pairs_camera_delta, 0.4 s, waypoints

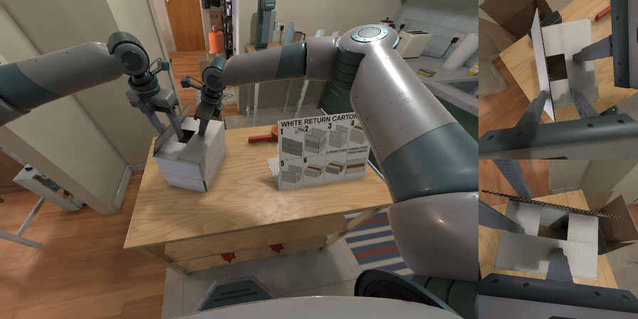R -151 -110 673, -35 50 79, 26 -76 59, 0. L -242 -93 591, 2 55 83, 97 20 -16, 63. Base. Head -8 48. Camera 638, 0 -67 -75

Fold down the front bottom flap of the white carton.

R: position x=+0 y=+2 z=+6 rotation rx=+0.1 ry=+0.1 rz=-0.1 | L: position x=+24 y=+36 z=+32 rotation rx=-0.7 ry=+0.6 rz=-1.0 grip=-1 | base forward=+0 left=+0 turn_left=+0.0 | head pan=+0.2 tilt=+0.0
